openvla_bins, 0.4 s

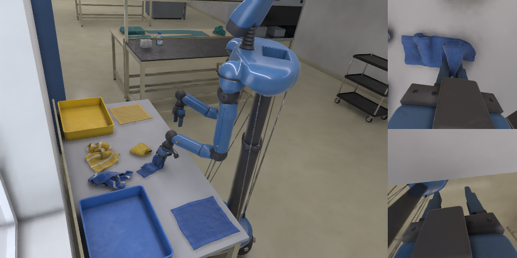R -115 -45 2043, -11 84 54, -51 -51 69, 59. L -218 218 1836, -37 78 50, 70 -12 70, 19. Base. Camera 2045, 11 -84 -54

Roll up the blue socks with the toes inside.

128 128 128 128 128 128 161 130 123 125 159 147 99 45 128 128 128
